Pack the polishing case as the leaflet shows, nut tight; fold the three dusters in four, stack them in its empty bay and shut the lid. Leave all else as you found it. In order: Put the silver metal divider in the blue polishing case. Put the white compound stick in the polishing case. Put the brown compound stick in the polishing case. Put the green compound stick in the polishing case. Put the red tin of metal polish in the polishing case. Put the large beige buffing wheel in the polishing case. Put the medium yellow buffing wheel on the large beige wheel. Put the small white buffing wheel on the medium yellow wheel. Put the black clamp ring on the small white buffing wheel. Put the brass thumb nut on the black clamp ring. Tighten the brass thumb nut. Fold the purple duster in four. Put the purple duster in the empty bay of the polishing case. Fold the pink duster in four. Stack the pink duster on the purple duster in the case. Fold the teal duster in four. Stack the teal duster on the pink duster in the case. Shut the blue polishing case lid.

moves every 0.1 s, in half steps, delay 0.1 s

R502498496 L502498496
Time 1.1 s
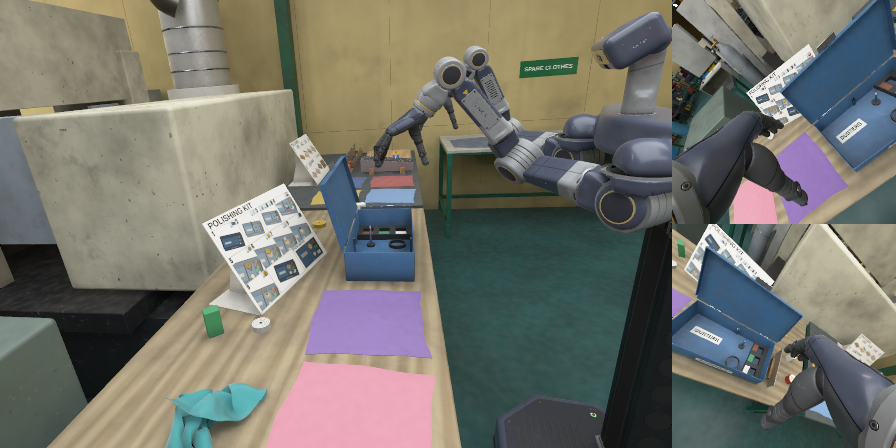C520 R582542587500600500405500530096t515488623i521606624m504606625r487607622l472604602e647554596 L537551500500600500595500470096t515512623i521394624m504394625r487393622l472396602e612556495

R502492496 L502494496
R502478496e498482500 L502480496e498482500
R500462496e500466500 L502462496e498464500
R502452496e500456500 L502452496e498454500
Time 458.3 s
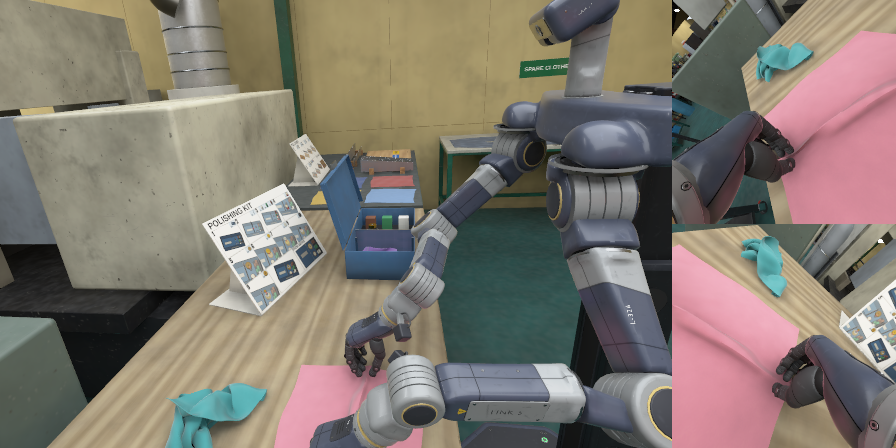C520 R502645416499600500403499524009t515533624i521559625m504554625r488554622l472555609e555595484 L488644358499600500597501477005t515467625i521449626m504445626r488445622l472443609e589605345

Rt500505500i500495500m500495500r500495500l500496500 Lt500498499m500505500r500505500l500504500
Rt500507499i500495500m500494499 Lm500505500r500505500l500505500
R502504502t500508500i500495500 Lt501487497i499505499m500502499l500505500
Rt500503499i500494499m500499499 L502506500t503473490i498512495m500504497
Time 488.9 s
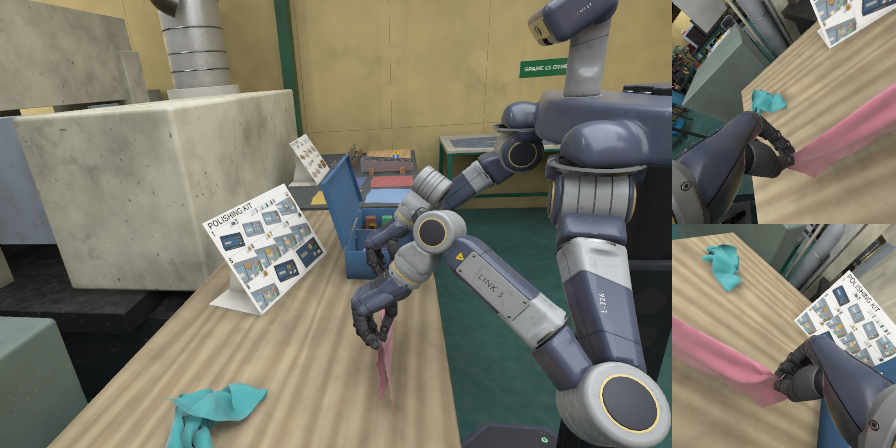C520 R518608455503600500402503518000t514537625i521552626m503550627r487547622l473549609e556595516 L508608399503600500598497483000t515462625i522449626m508449626r488453622l472452609e574597341

R519496547500500498500 L519496547498500498500e457492511
R519498547 L521498547e457492513
R519500547500500498500 L519500547e461496518
R521500547 L519500547500500498500
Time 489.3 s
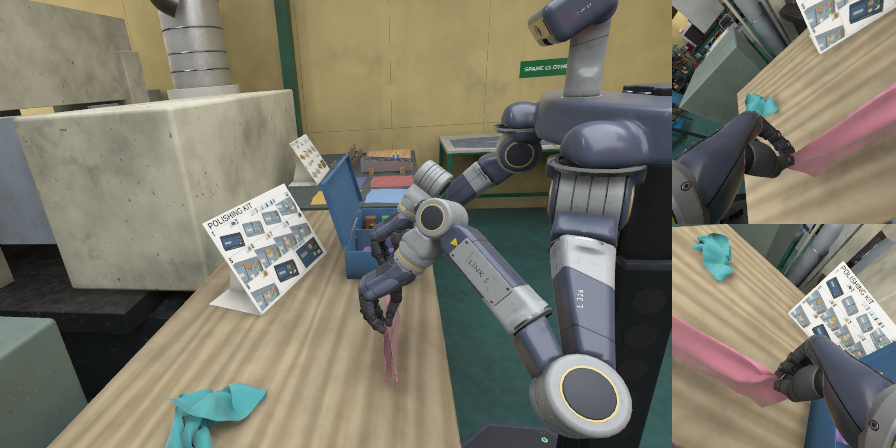C520 R522607465504600500402504518000t514537625i521552626m503550627r487547622l473549609e561598523 L512608409504600499598496483000t515462625i522449626m508449626r488453622l472452609e566596344

R521500547500500498500 L519500545
R519500547e534510536 L519500545
R517502545500500498500e534510536 L519502545500500498500
R517502543e534510530 L517502543
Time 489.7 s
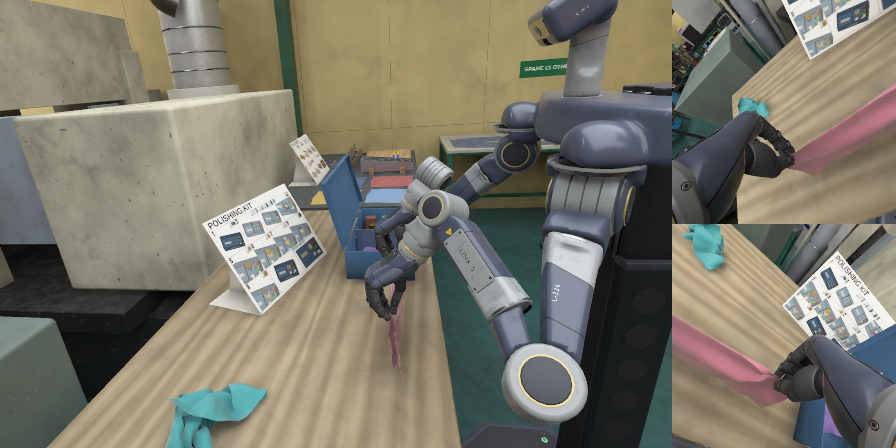C520 R526608476505600499402505518000t514537625i521552626m503550627r487547622l473549609e568601530 L516608419505600499598495483000t515462625i522449626m508449626r488453622l472452609e557596349

R517500541500500498500e534510526 L515500541500500498500
R516500535500500498500e531508522 L516500535
R512500529500500498500 L514500529
R511500523 L511500521498500498500
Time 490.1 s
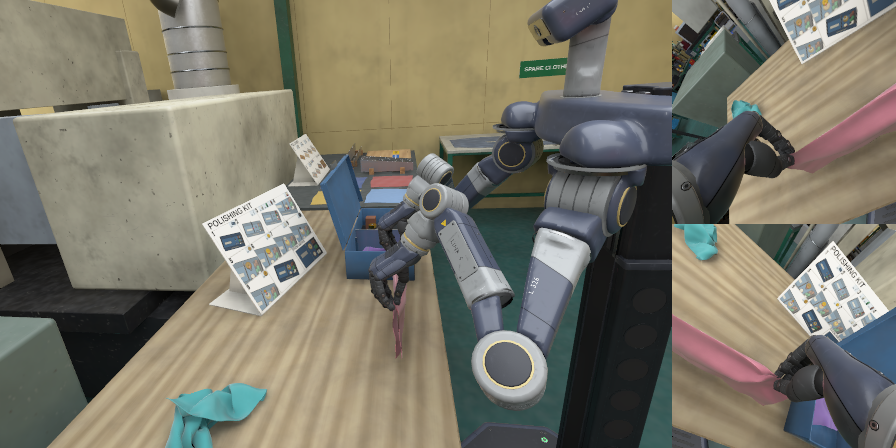C520 R529608484506600499402506518000t514537625i521552626m503550627r487547622l473549609e575603536 L519608428506600499598493483000t515462625i522449626m508449626r488453622l472452609e550596356

R509500517 L507500516
R505500508
hold
hold
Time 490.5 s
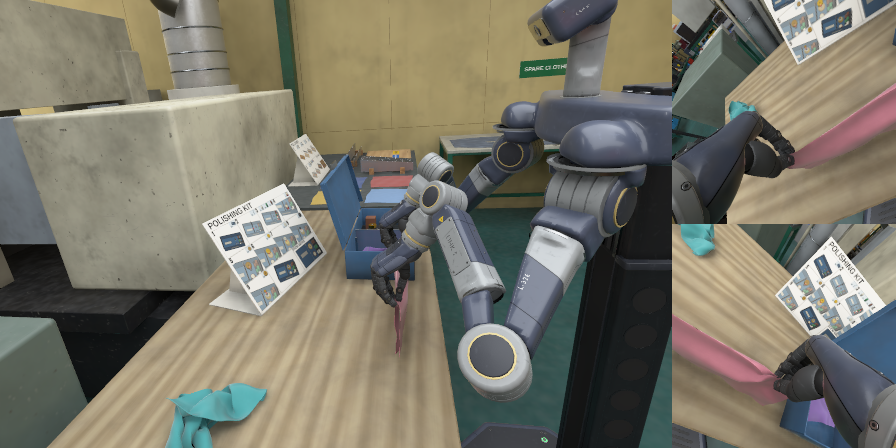C520 R530608487507600499402507518000t514537625i521552626m503550627r487547622l473549609e579604538 L520609431507600498598492483000t515462625i522449626m508449626r488453622l472452609e547595360

hold
hold
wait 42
R498502502 L498504500
R492508503500500498500 L494508502
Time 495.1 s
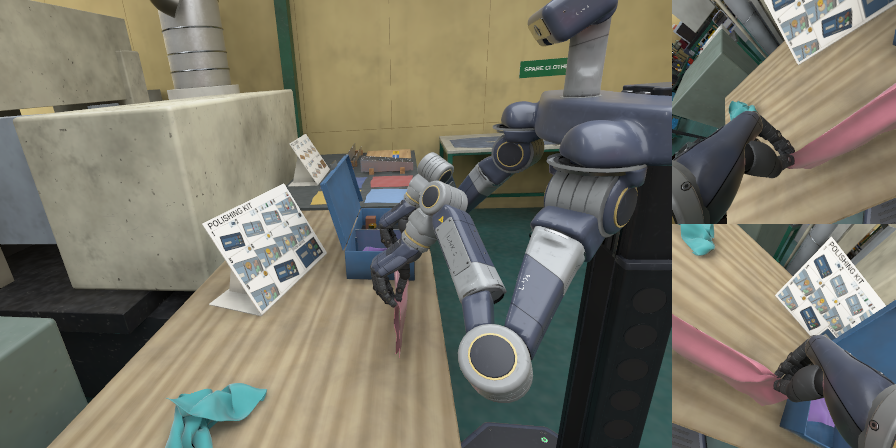C520 R530608487507600499402507518000t514537625i521552626m503550627r487547622l473549609e579604538 L520609431507600498598492483000t515462625i522449626m508449626r488453622l472452609e547595360

R488512503 L488512501
R484514503498498498500 L484514501500500498500
R480518505498498498500 L482518503
R478520505500500498500 L478520503500500498500
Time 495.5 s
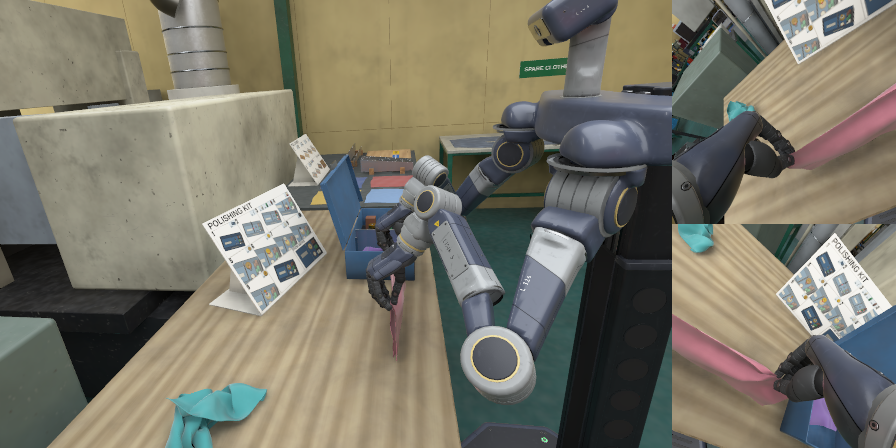C520 R527611487508600499402508517000t514537625i521552626m503550627r487547622l473549609e580605538 L517611431508600498598492483000t515462625i522449626m508449626r488453622l472452609e548596359

R476522504500500498500 L474522504500498498500
R472524504498498498500 L472524504500500498500e500500498
R472526506498500496500 L472524504500500498500e498498498
R472526506 L472524504500500498500
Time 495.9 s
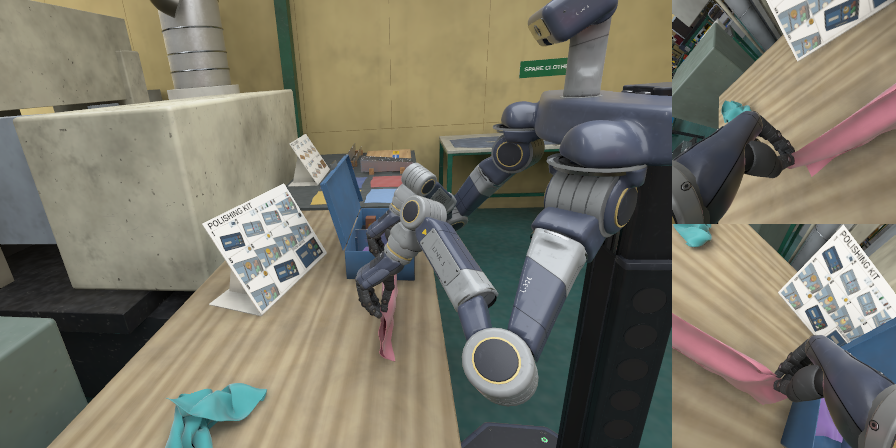C520 R522616488510599498402510517000t514537625i521552626m503550627r487547622l473549609e581605538 L512616432510599498598490483000t515462625i522449626m509449626r488453622l472452609e548597359

R472524506500500498500 L472524504500500498500
R472524506500500498500 L472524504500500498500
R470524506500500498500 L472524504500500498500
R470526506500500498500e494494504 L472524504500500496500
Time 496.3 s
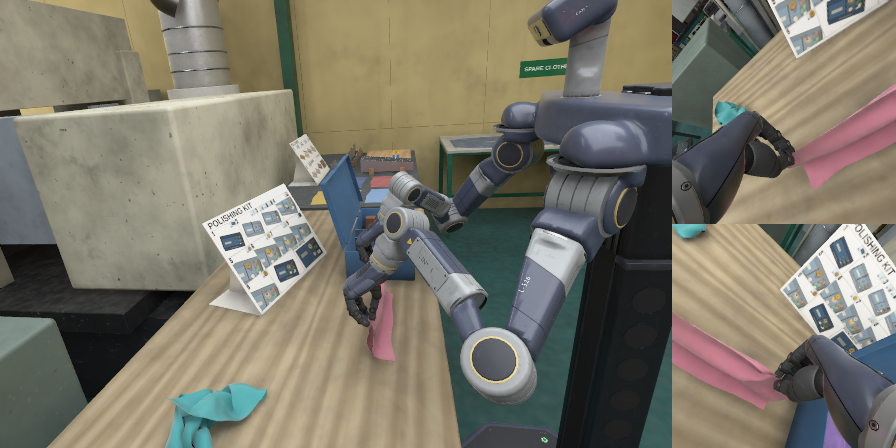C520 R515622489513599498402513517000t515537625i521552626m503550627r487547622l473549609e580605537 L505622433512599498598487483000t515462625i522449626m509449626r488453622l472452609e548597360

R472524506498500498500 L472524504
R472524506498500498500 L472524506500500498500
R472524504500500498500 L472524504498500498500
R470524504500500498500 L470524504498500498500
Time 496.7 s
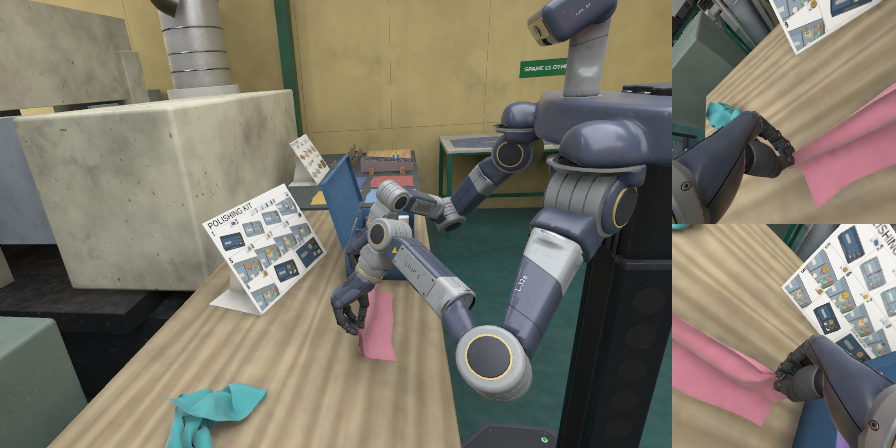C520 R508627491516599497403516517000t515537625i521552626m503551627r487547622l473549609e579604537 L498628434515599498597485483000t515462625i522449626m509449626r488453622l472452609e547597362

R470524506500500498500 L470522506500500498500
R469522508500500498500 L470522504e487492509
R470520506 L470522504500500498500
R470520506498500498500 L470520504
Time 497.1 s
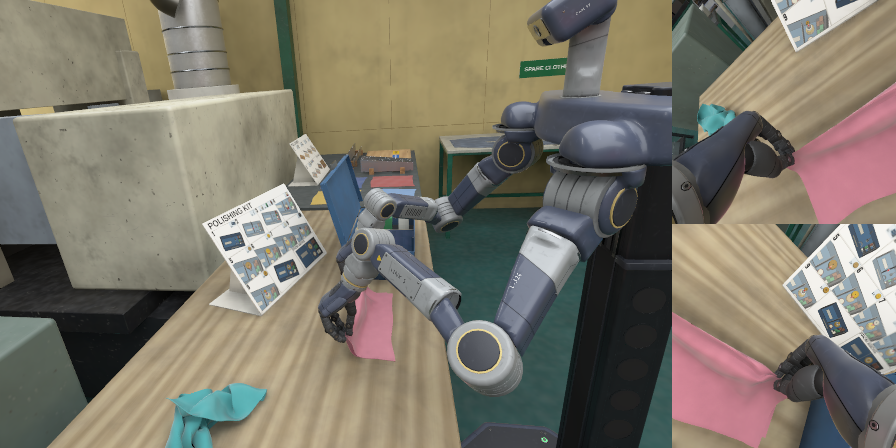C520 R501633492518598497403518516000t515537625i521552626m503551627r487547622l473549609e576603536 L491633435517598497597483483000t515462625i522449626m509449626r488453622l472452609e544596364

R470520506 L470520506500500498500
R468520506 L470520506
R470520506500500500500 L470518504
R474518504 L474516504500500500500
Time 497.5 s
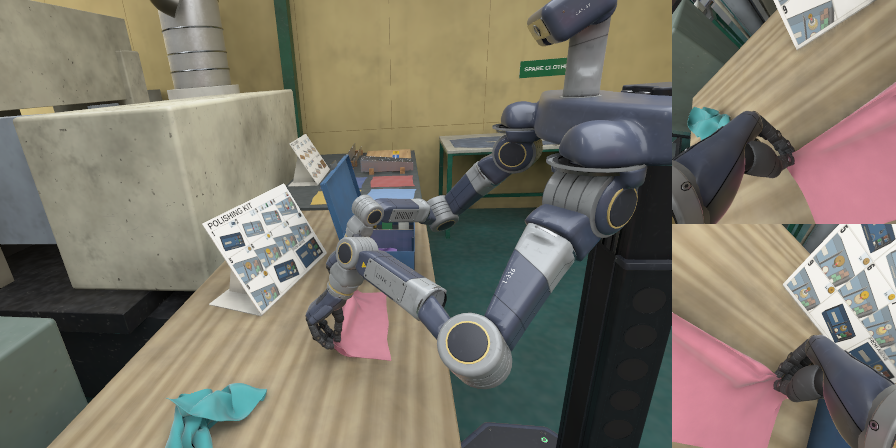C520 R494638493519598497403520516000t515537625i521552626m503551627r487547622l473549609e572602534 L484638437519598497597481483000t515462625i522449626m509449626r488453622l472452609e542595368

R478514505500500500500 L478514505
R482510505 L482512503500500500500
R486508503500500500500 L486508501
R490508501e488490501 L490506501500498500500
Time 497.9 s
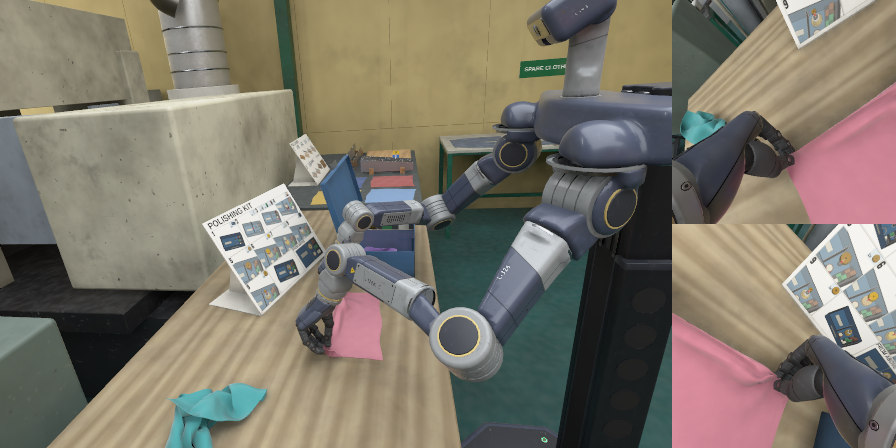C520 R488641494520598497403520516000t515537625i521552626m503551627r487547622l473549609e569600533 L479642438520598497596480483000t515462625i522449626m509449626r488453622l472452609e540595370

R496504502500500500500
L500500500500500500500
R502498500
hold
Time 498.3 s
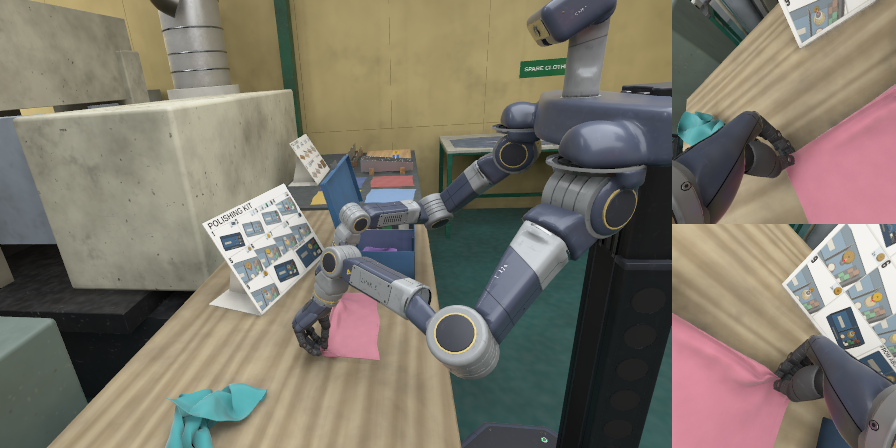C520 R487643494521598497404521516000t515537625i521552626m503551627r487547622l473549609e568599533 L477642438520598497597480484000t515462625i522449626m509449626r488453622l472452609e539594371

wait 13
Rt503525490i499488495m501492495r500502500l499502500 Lt505461479i496522489m496512493r499498500l500498501
Rt502509496i500502500m500505499r500508500l497511502 Lt502481491i498504498m496500497r499488502l498490502
Rt501485499i501520501m500525501r497529501l497525502 Lt500509499i500481501m498480500r498471503l497476502
Rt500472500i500529500m501530500r499531501l500532500 Lt500527500i500473499m500474501r500473500l500471500
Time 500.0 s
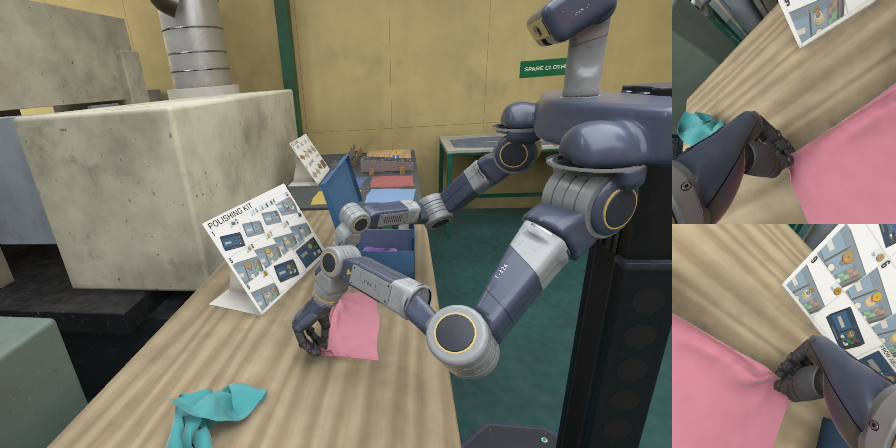C520 R487643494520598497403521516000t515538625i521553626m503552627r487549622l472552610e568599533 L477642438520598497597480484000t515460624i522448626m503450625r487450622l472449610e539594371

Rt500470500i500527499m501525499r500523500 Lt500532501i499473498m501478500
Rt500482500m501513498r502510499l502513498 Lt500521500m500485499r502492498
Rt500494499m500505498r502507499l502506499 Lt500507500i499494500r501494499l502494499
Rt500499500m500502499l501503499 Lm500496500
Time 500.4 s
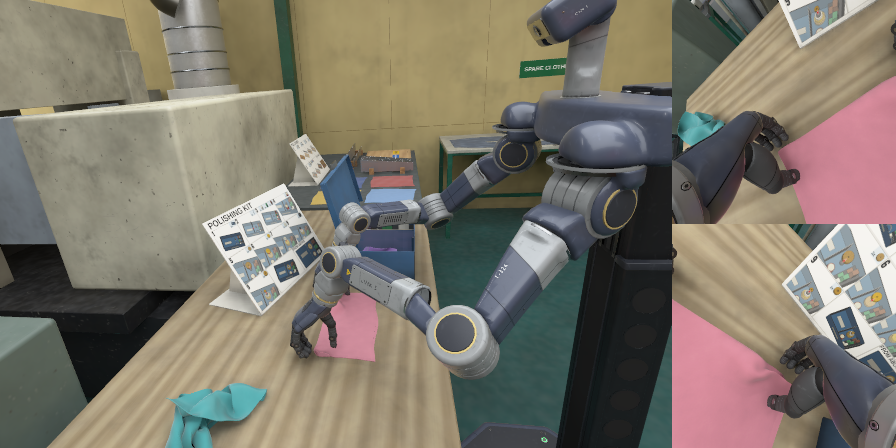C520 R487643494520598497404521516056t515511625i521582626m504582626r487579623l472583610e568599533 L477642438520598497597480484050t515487624i521420625m504423625r487423622l471421610e539594371

Lt500499500
Li500501500
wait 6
R502496500 L502498500
R500492500 L500494500
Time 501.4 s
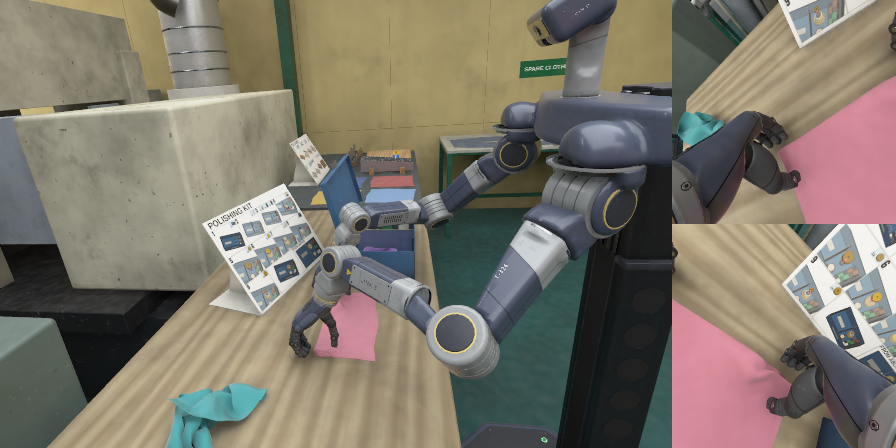C520 R487643494520598497403521516059t515510625i521583625m504584625r488584622l472586609e568599533 L477642438520598497597480484052t515487624i521420625m504419625r488419622l473417610e539594371

R500486500 L500488500
R500482500 L500484500
R502480500500498502500 L500482498500502502500
R506476498500494504500 L502480494500504502500e495488490
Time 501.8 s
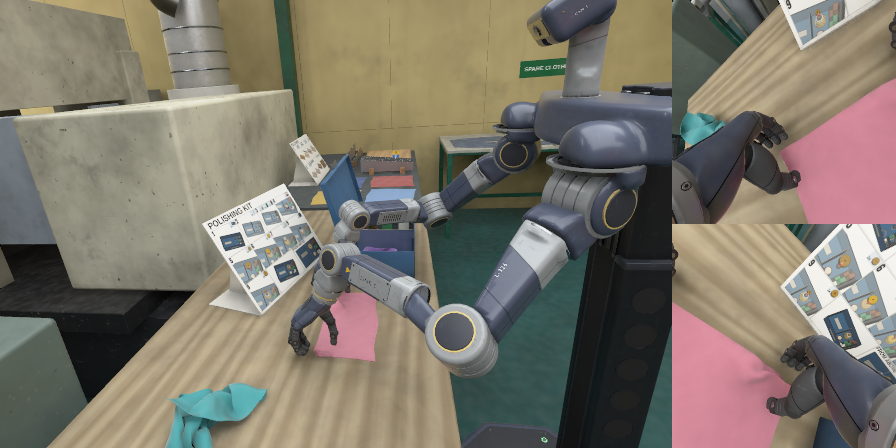C520 R486640494520598497403521516059t515510625i521583625m504584625r488584622l472586609e567598534 L477641438520598497597480484052t515487624i521420625m504419625r488419622l473417610e538594371

R512472499502492506500 L503478488500504504500
R514468497501492508500 L505476486502504506500
R516468497499490508500 L509474487502506506500
R516470497500490506500 L509474485502506504500
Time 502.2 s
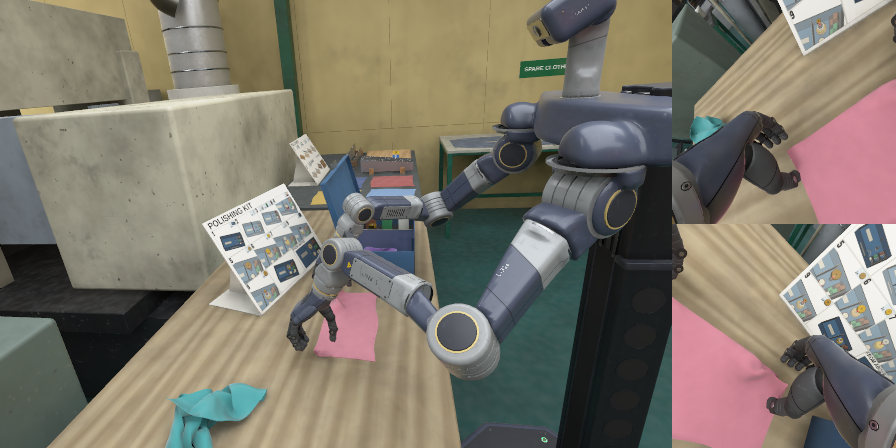C520 R488634494516599498402516511059t515510625i521583625m504584625r488584622l472586609e569598535 L477636436517599497597483481052t515487624i521420625m504419625r488419622l473417610e539592368

R516472497502490506500 L507474484502506504500
R516474497502488506500 L507476484502508506500
R518478495500488506500 L511476487500508506500
R520480495500490506500 L511476485500506506500
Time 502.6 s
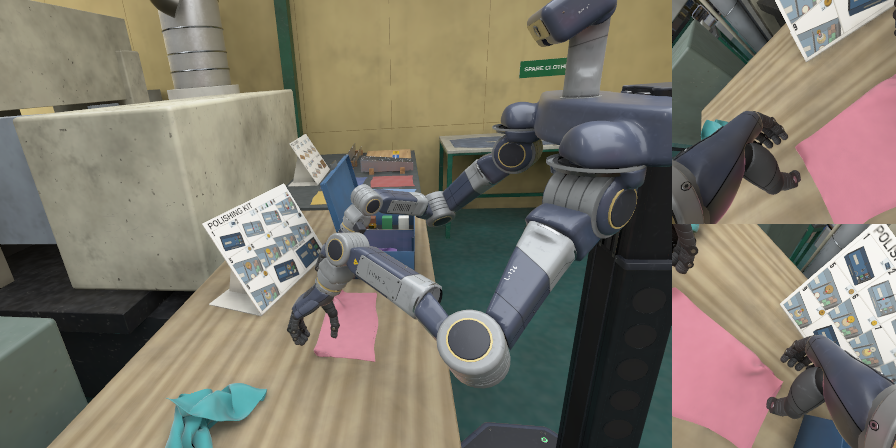C520 R491628493511599500401511503059t515510625i521583625m504584625r488584622l472586609e571599538 L478631433513599497596487475052t515487624i521420625m504419625r488419622l473417610e541592364

R520482495500488506500 L511476485502508506500
R520484495500488504500 L513478485502508504500
R522486493500488504500 L513478485502508504500
R522488495500488504500e513500511 L513478485502508504500
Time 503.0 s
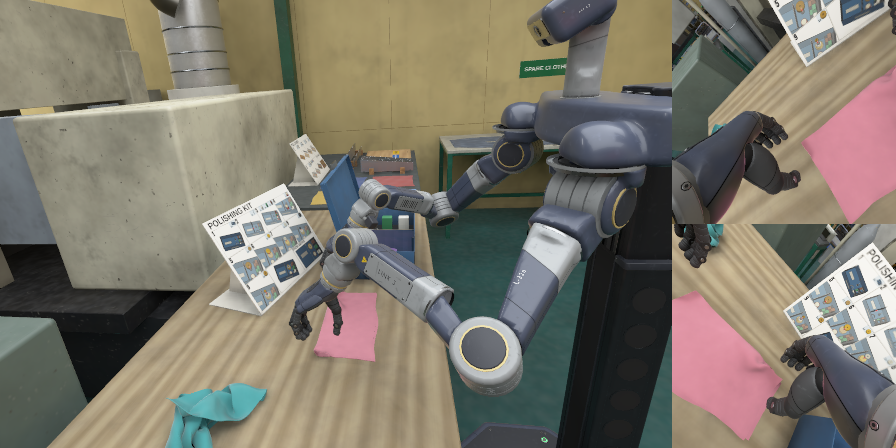C520 R494625492507600500400507494059t515510625i521583625m504584625r488584622l472586609e575600539 L480626429508600497595491470052t515487624i521420625m504419625r488419622l473417610e544592360

R522486495498488504500 L515478485502508504500
R520486495500488504500 L515480483502508504500e516496477
R520488493500488504500 L515480485502510506500e516496477
R520488495500488504500 L515480485502510504500
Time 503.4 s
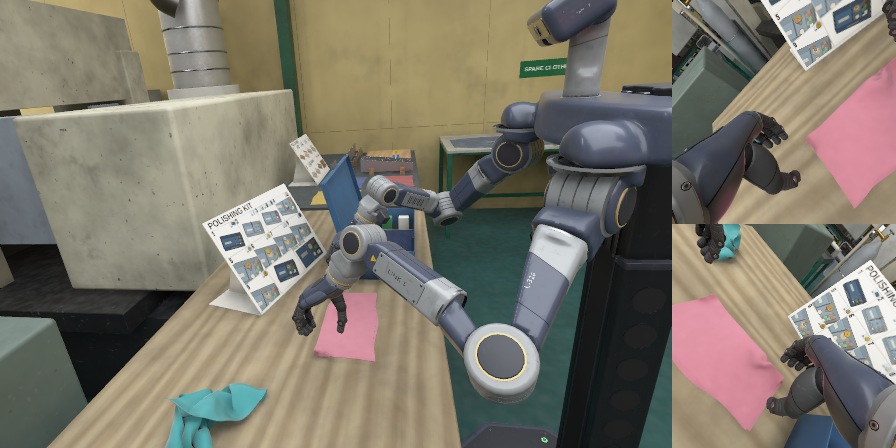C520 R499622491504600500401504485059t515510625i521583625m504584625r488584622l472586609e578601541 L482621426505600498593495464052t515487624i521420625m504419625r488419622l473417610e547592355

R518488497500490502500 L513482487502508504500
R516490497500492502500 L511484489502506504500
R514492497500492502500 L511488491502504502500
R510494499498494502500 L508490493502504502500
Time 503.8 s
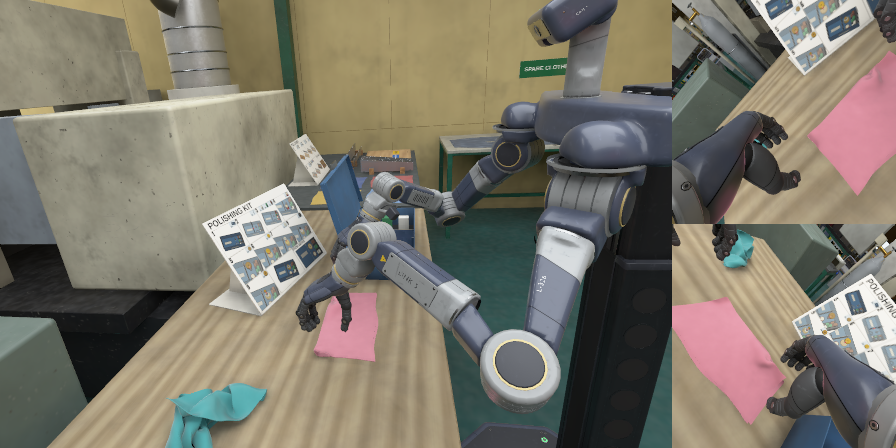C520 R502620490501600501403501477059t515510625i521583625m504584625r488584622l472586609e581602542 L485618423501600499591499458052t515487624i521420625m504419625r488419622l473417610e551592351

R508496499500496502500 L506492494
hold
hold
hold
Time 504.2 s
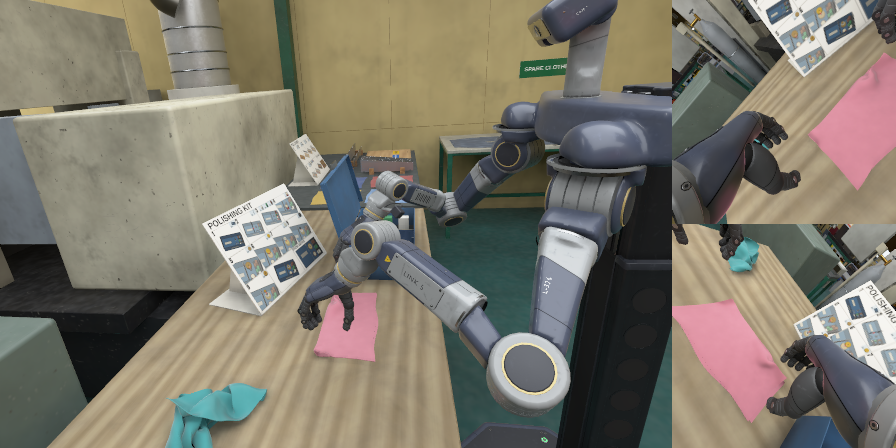C520 R504619490500600500403500474059t515510625i521583625m504584625r488584622l472586609e582602543 L486616422500600500590500456052t515487624i521420625m504419625r488419622l473417610e552592350

R502498500
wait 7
R500500496498496500500
R501502492498490500500
R501504490500486500500
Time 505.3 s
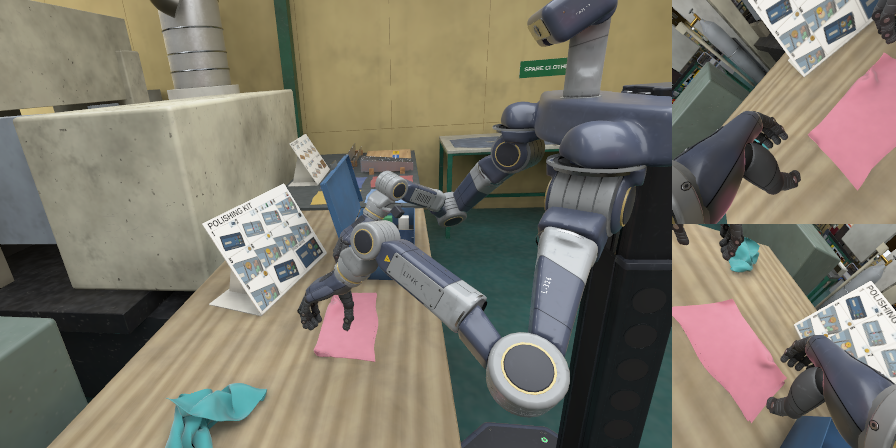C520 R504619489500600500404500473059t515510625i521583625m504584625r488584622l472586609e582602543 L486616422500600500590500456052t515487624i521420625m504419625r488419622l473417610e552592350

R499504490500484500500
R497504486500478500500
R497506484500474500500
R497506482500472502500
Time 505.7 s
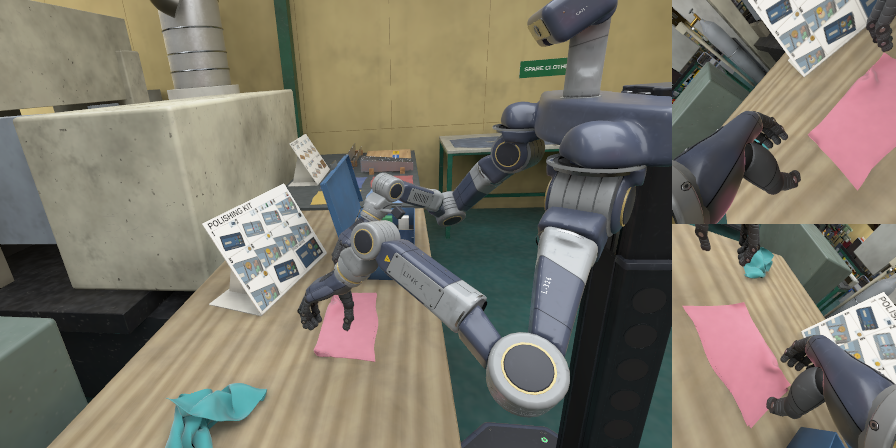C520 R503620487500600500408500461059t515510625i521583625m504584625r488584622l472586609e581601543 L486616422500600500590500456052t515487624i521420625m504419625r488419622l473417610e552592350

R497506480500472502500
R497508480500472500500e486486505
R497508480500470500500
R495508480498470500500
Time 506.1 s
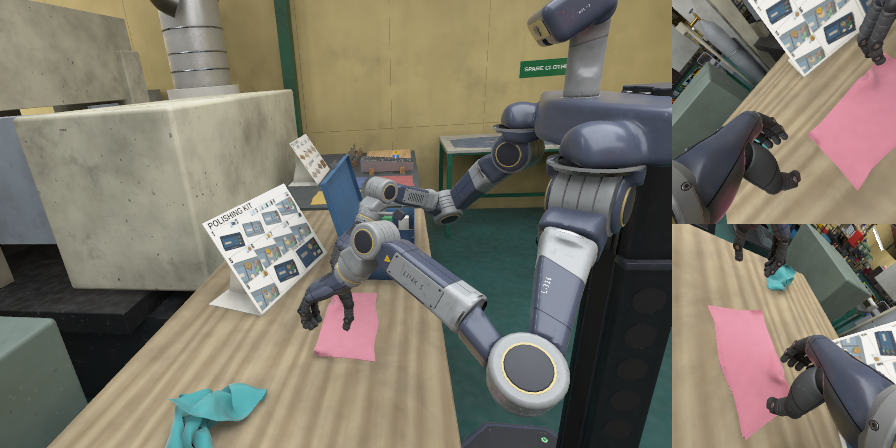C520 R502622483500600500419500442059t515510625i521583625m504584625r488584622l472586609e579599544 L486616422500600500590500456052t515487624i521420625m504419625r488419622l473417610e552592350

R495508480498470500500
R495510480500470502500
R495512480500470502500
R495516480500470500500
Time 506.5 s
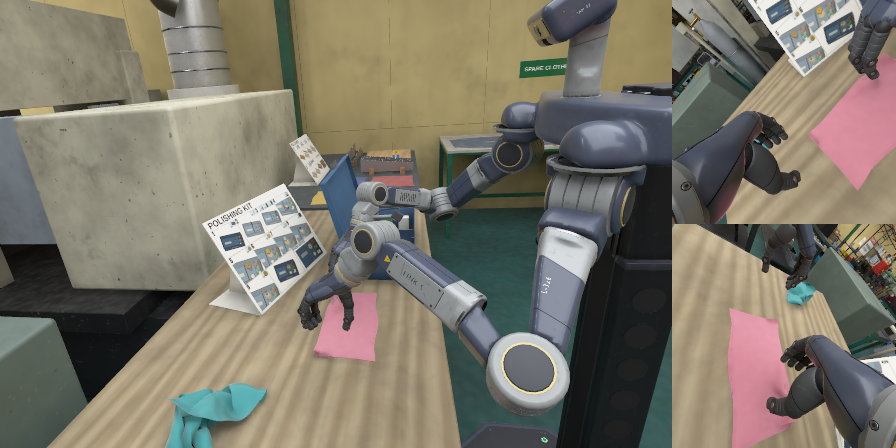C520 R500624478500600500434500425059t515510625i521583625m504584625r488584622l472586609e575597543 L486616422500600500590500456052t515487624i521420625m504419625r488419622l473417610e552592350

R493518478500470500500
R493520478498470500500
R493520478498470500500
R491520477500470502500
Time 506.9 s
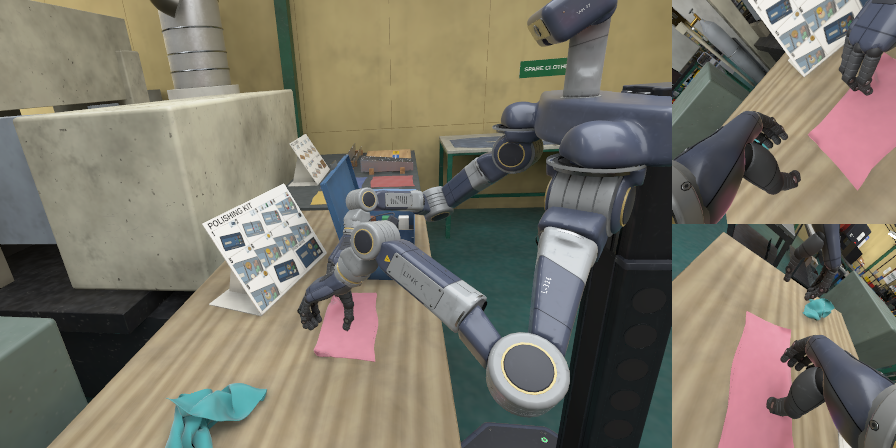C520 R499628473500600499453500411059t515510625i521583625m504584625r488584622l472586609e570596540 L486616422500600500590500456052t515487624i521420625m504419625r488419622l473417610e552592350

R493518478500472502500
R493518480500472500500
R495520482500474500500e473486482
R495524486498482502500
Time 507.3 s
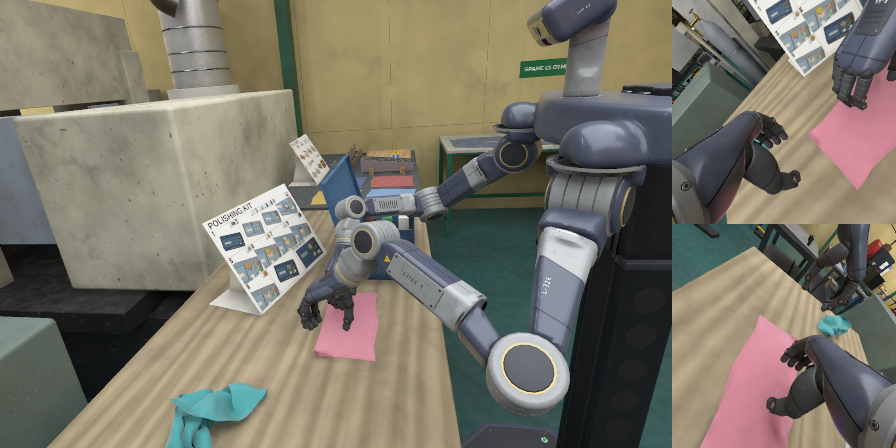C520 R497633468500600499474499403059t515510625i521583625m504584625r488584622l472586609e564594535 L486616422500600500590500456052t515487624i521420625m504419625r488419622l473417610e552592350

R497528488498488500500
R501528492500492500500
R500526494500494500500
R502516496
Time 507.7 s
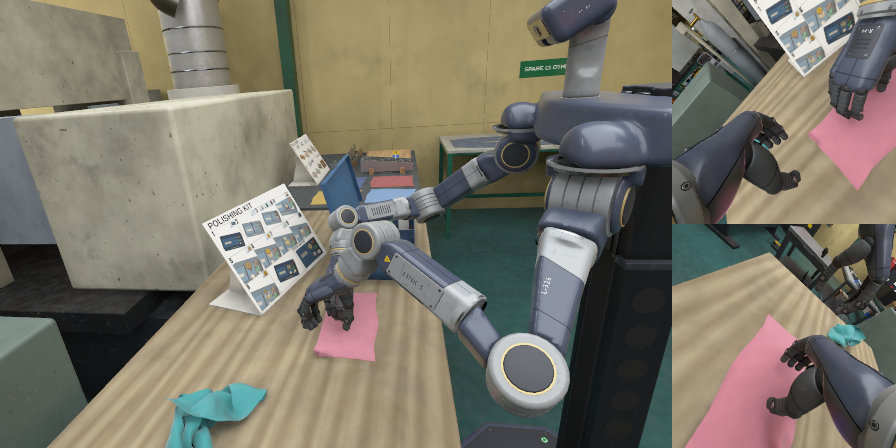C520 R495638465500600499485499401059t515510625i521583625m504584625r488584622l472586609e561593532 L486616422500600500590500456052t515487624i521420625m504419625r488419622l473417610e552592350

hold
R502498502
hold
hold
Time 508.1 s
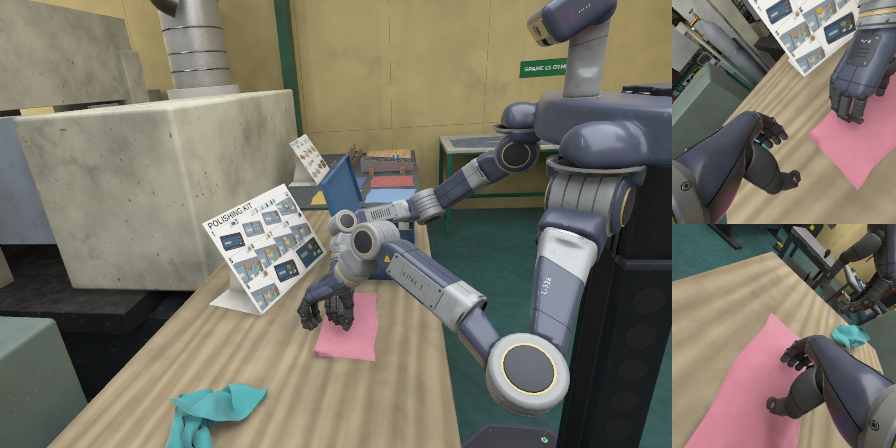C520 R495641465500600498486499401059t515510625i521583625m504584625r488584622l472586609e561594531 L486616422500600500590500456052t515487624i521420625m504419625r488419622l473417610e552592350

hold
R502502500
R502504500
R502508500
R502510502502500502500
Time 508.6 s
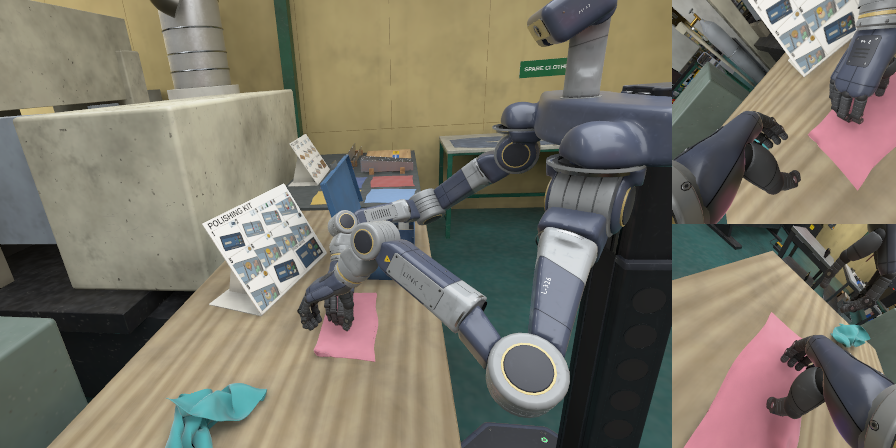C520 R495641465500600498486499401059t515510625i521583625m504584625r488584622l472586609e561594531 L486616422500600500590500456052t515487624i521420625m504419625r488419622l473417610e552592350

R502512502
R502512502
R502510502
R502506502
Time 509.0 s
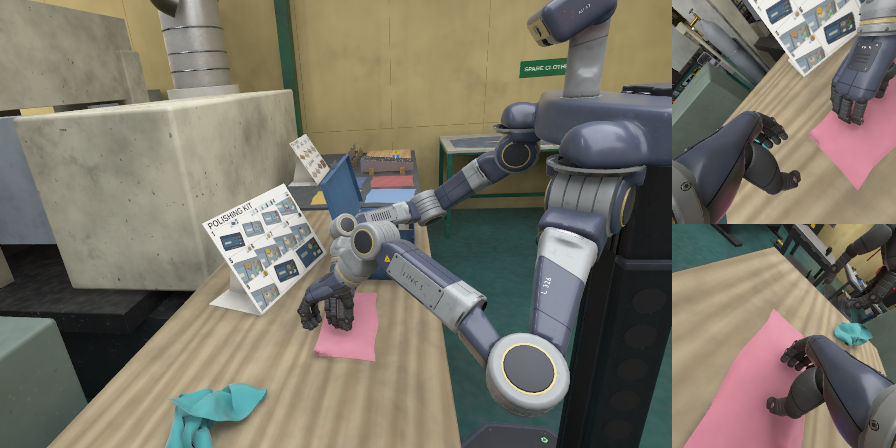C520 R495644465500600499486499401059t515510625i521583625m504584625r488584622l472586609e562595531 L486616422500600500590500456052t515487624i521420625m504419625r488419622l473417610e552592350

hold
R504504500
hold
hold
Rt500501500
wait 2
Rt500506500i500495500m500495500r500495500l500495500
Rt500505500
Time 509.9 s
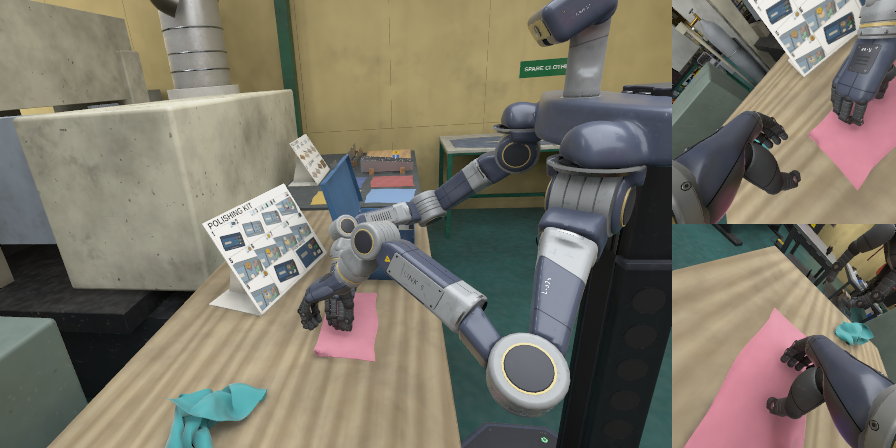C520 R495645465499600500486500401059t515510624i521583625m504583625r488584622l472586609e562595530 L486616422500600500590500456052t515487624i521420625m504419625r488419622l473417610e552592350

Ri500495500l500495500
Rt500505500i500495500m500495500r500495500l500495500
Ri500495500m500495500r500495500l500495500
Rt500505500i500495500m500495500r500495500l500495500
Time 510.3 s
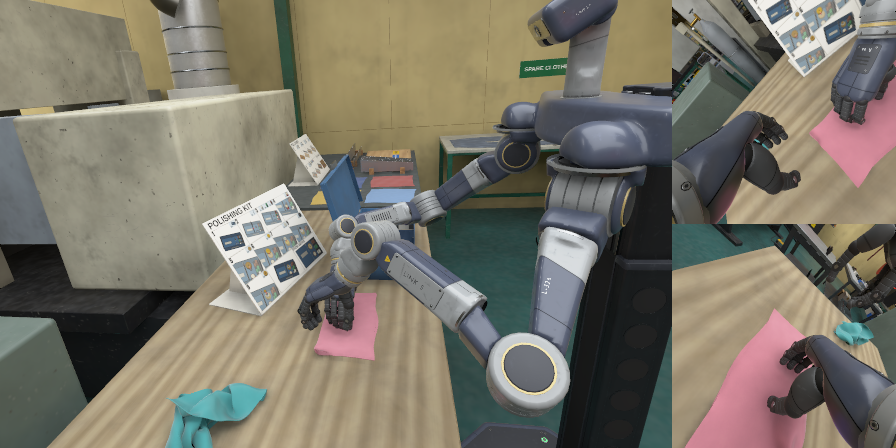C520 R495644465499600500486500401051t515512624i521577625m504577625r488577622l472578609e562595530 L486616422500600500590500456052t515487624i521420625m504419625r488419622l473417610e552592350

Rt500505500i500495500m500495500r500494500l500495500
Rt500505500i500495500m500495500r500494500l500495500
Rt500505500i500495500m500495500r500494500l500495500
Rt500506500i500495500m500495500r500494500l500495500
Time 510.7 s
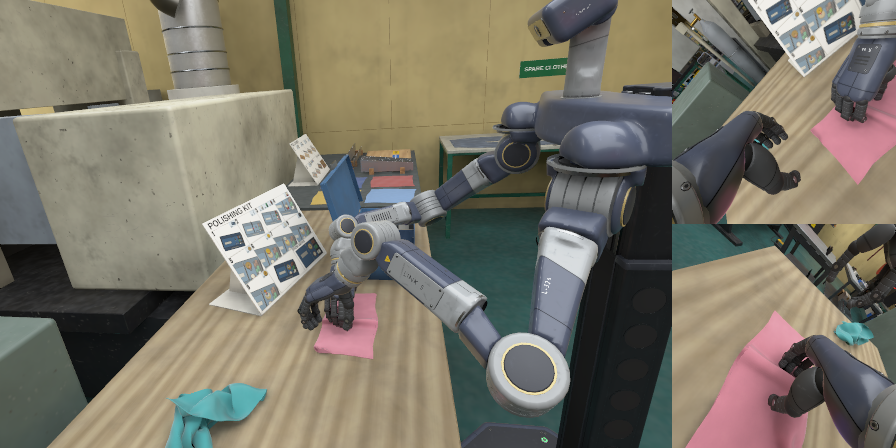C520 R495644465499600500486500401042t515514624i521572625m504571625r488570622l472572609e562595530 L486616422500600500590500456052t515487624i521420625m504419625r488419622l473417610e552592350

Rt500506500i500495500m500495500r500494500l500495500
Rt501506500i500495500m500495500r500494500l500495500
Rt501507500i500494500m500495500r500494500l500495500
Rt501507500i500494500m500495500r500494500l500495500
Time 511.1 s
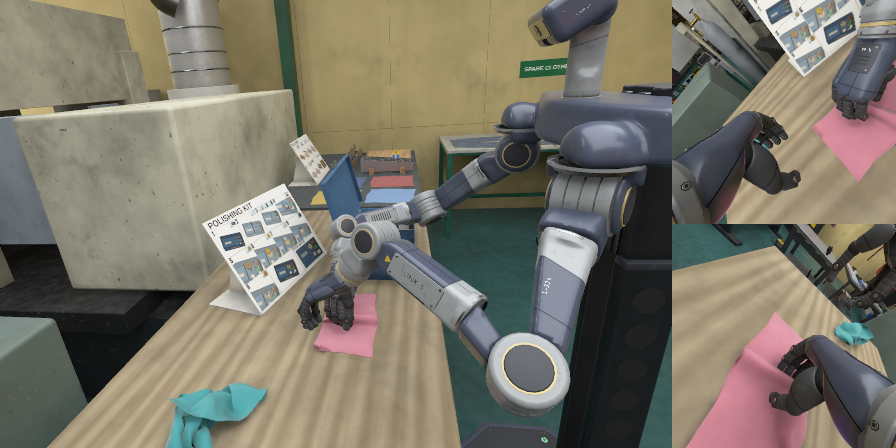C520 R495644465499600500486500401033t514518625i521566626m504565625r488563622l472566609e562595530 L486616422500600500590500456052t515487624i521420625m504419625r488419622l473417610e552592350

Rt500507500i500494500m500495500r500494499l500495500
Rt500508500i500494500m500495500r500494499l500495500
Rt500508500i500494500m500495500r500494500l500495500
Rt500509499i500493499m500495500l501495500
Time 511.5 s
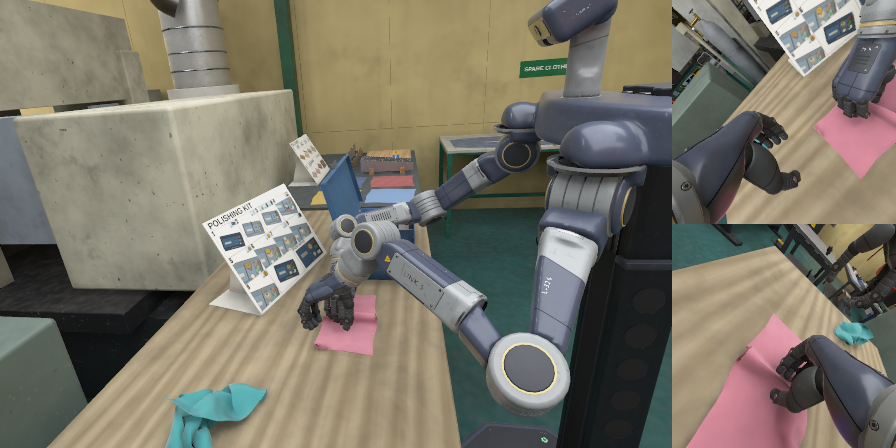C520 R495644465499600500486500401021t515523625i521560626m504559625r488556621l472560609e562595530 L486616422500600500590500456052t515487624i521420625m504419625r488419622l473417610e552592350

Rt501509499i500493499m500495500r500495500l501495500
Rt501509499i500493499m500495500r500494500l500495500
R502504500t501505500i500495500m500495500l500495500
Rt500502500i500494500m500495500l500495500
